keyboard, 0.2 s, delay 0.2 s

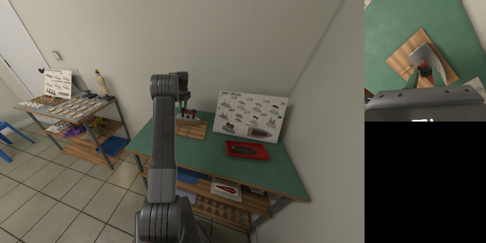R 5 465 796, 0 100 -1, 77 0 64, 34. Camera 603, 0 60 80, 100 0 0

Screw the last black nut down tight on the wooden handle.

> q21
